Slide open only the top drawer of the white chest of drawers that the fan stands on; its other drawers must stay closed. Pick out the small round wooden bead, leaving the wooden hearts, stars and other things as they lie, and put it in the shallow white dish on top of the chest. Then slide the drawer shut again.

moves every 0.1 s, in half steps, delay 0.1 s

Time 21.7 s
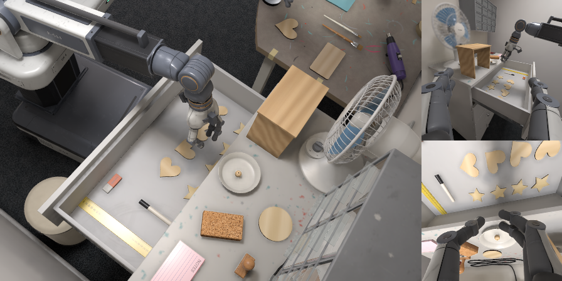C566 R523744355517595473572507569023t500479646i512520647m488520646e490690382 L568716457487510401401500513126t500575645i512426647m488426647e551711515

R453504601483502511500
R457504602483504511500
R457506602483504511500
R460508603483502511500
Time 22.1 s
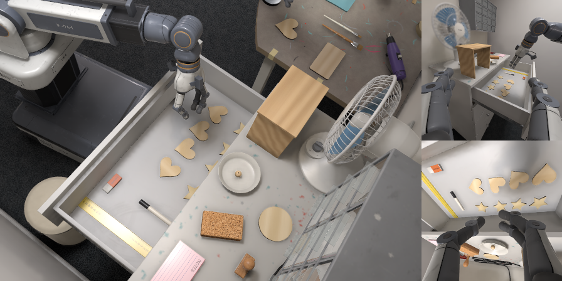C566 R513745377509591459573522565023t500479646i512520647m488520646e483694407 L568716457487510401401500513126t500575645i512426647m488426647e551711515

R460508603481502512500
R462508602481504512500
R462510602483504511500
R462514602483502511500
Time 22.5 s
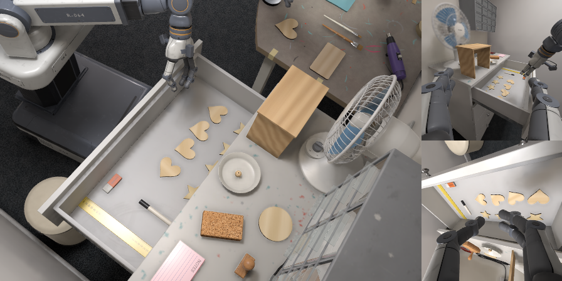C566 R505747399501584446572537559023t500479646i512520647m488520646e479699431 L568716457487510401401500513126t500575645i512426647m488426647e551711515

R460516603483502511500
R458520599482500509500
R461528590482498504500
R468536578484496502500
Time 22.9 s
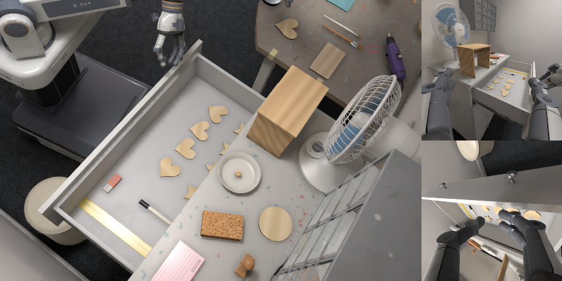C566 R497752421497575434569549553023t500479646i512520647m488520646e474707453 L568716457487510401401500513126t500575645i512426647m488426647e551711515

R478546560485496501500
R487556544487494499500
R494570530485490495500
R499578520486488492500
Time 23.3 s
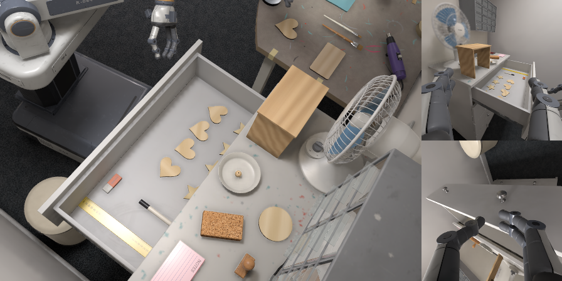C566 R493764431502566425567555550023t500479646i512520647m488520646e470720465 L568716457487510401401500513126t500575645i512426647m488426647e551711515

R502566512490490495500t500499500
R503544507494492496500
R501522504
hold
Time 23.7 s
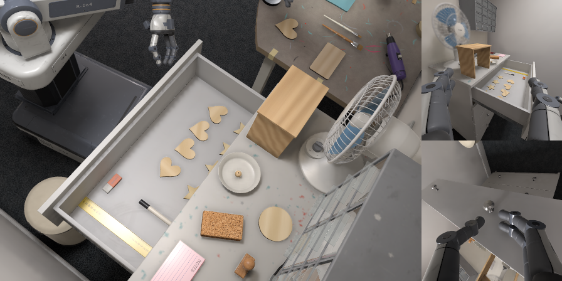C566 R494775433509561421566556551024t500479646i512520647m488520646e468731469 L568716457487510401401500513126t500575645i512426647m488426647e551711515

R499498498500500500500
hold
R499498498
R506496493
R514496486
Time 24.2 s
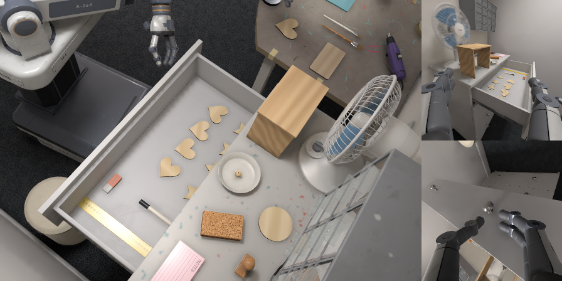C566 R495775432509561421566556550024t500479646i512520647m488520646e468731468 L568716457487510401401500513126t500575645i512426647m488426647e551711515

R523496481
R528496479
R533496475
R536496471
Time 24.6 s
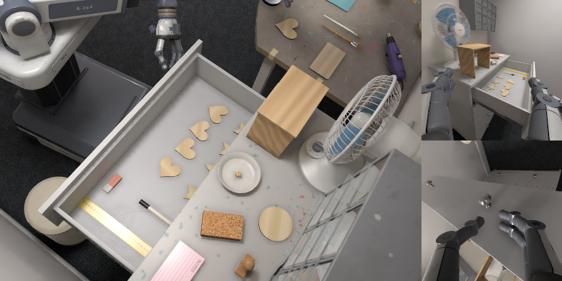C566 R501775428508562422566556551024t500479646i512520647m488519646e474731465 L568716457487510401401500513126t500575645i512426647m488426647e551711515

R550496462
R560496456500500500500m500501501
R572496447m500502501
R580496440
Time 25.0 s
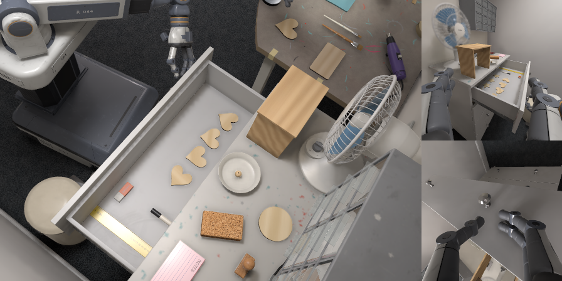C566 R513775419508562422565556551024t500479646i512520647m488519646e485731459 L568716457487510401401500513126t500575645i512426647m488426647e551711515

R583496437
R585496436
R586496438m500502501
R586496438
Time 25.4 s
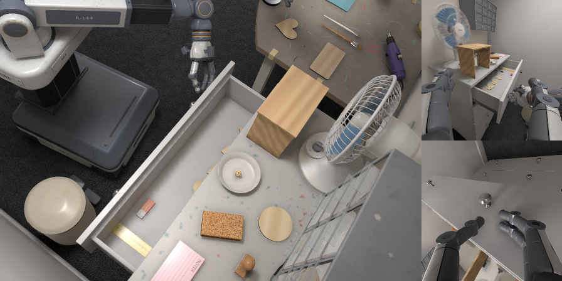C566 R531775406507562422565556551024t500479646i512520647m488519646e502731449 L568716457487510401401500513126t500575645i512426647m488426647e551711515

R584496438
R582496439m500503501
R577496443
R568498449
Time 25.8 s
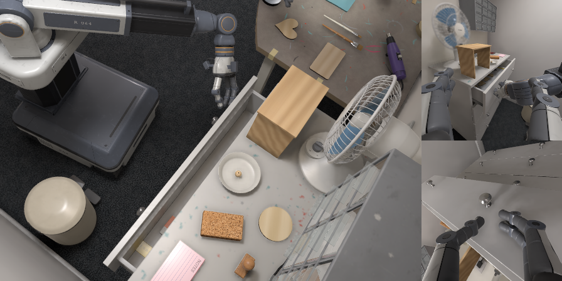C566 R549775393507562422565556551024t500479646i512520647m488520647e519732439 L568716457487510401401500513126t500575645i512426647m488426647e551711515

R557498457
R545498466m500502501
R534496472
R528496477
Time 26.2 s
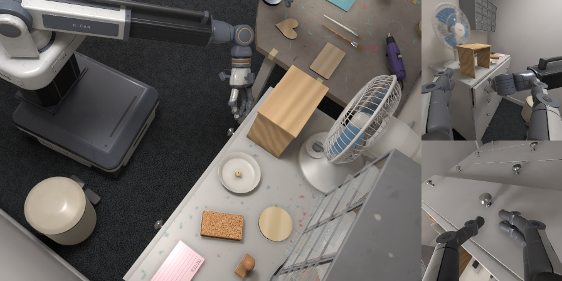C566 R560775386508562422565556551024t500479646i512520647m488520647e530732432 L568716457487510401401500513126t500575645i512426647m488426647e551711515

R523498481
R518498487
R508496493m500499500
hold
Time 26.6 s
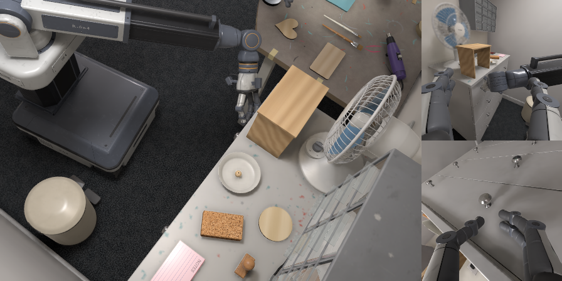C566 R563775383508562422565556551024t500479646i512520647m488520647e534732430 L568716457487510401401500513126t500575645i512426647m488426647e551711515

R502494495m500500499
hold
R502494499t500496500i500504500m500504500
R495488510t500488500i500513500m500515500
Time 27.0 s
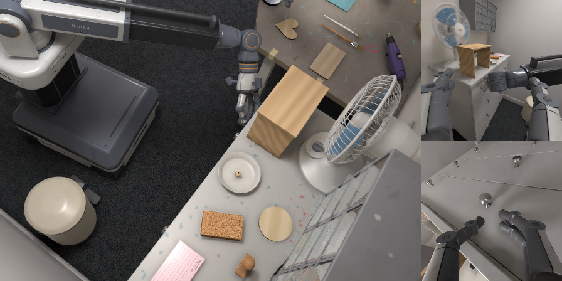C566 R564775383508562422565556551025t500478646i512520647m488519646e534732430 L568716457487510401401500513126t500575645i512426647m488426647e551711515

R486478526t500480500i500520500m500527500
R474470544i500518500m500523500
R463464555m500511500
R455466556m500501500
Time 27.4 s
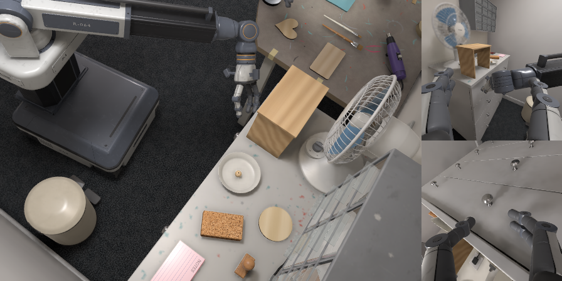C566 R559769391508562422565556551065t500459646i512539647m488543646e529727437 L569716457487510401401500513126t500575645i512426647m488426647e551711515

R451472551
R458480535
R470488522
R485494510
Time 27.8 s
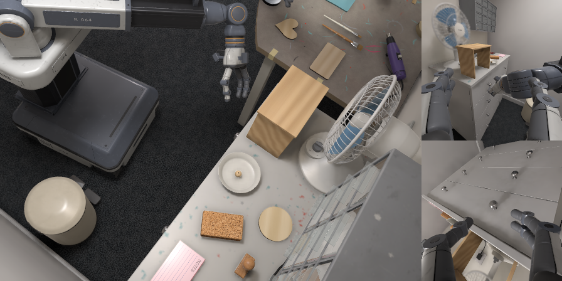C566 R551765400508562422565556551066t500458646i512541647m488542646e520724444 L568716457487510401401500513126t500575645i512426647m488426647e551711515

R494496502
hold
hold
hold
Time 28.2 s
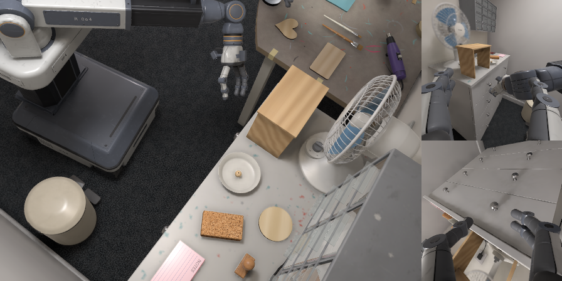C566 R550765400508562422565556551066t500458646i512541647m488541646e520724444 L568716457487510401401500513126t500575645i512426647m488426647e551711515

hold
hold
hold
hold
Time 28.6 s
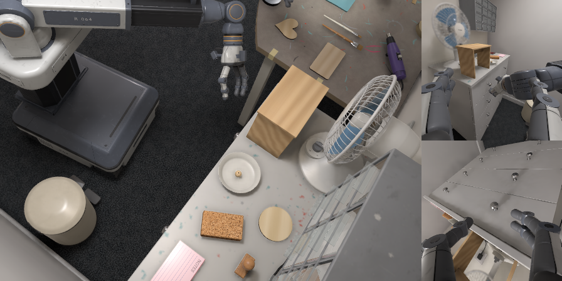C566 R550765400508562422565556551066t500458646i512541647m488541646e520724444 L568716457487510401401500513126t500575645i512426647m488426647e551711515

done
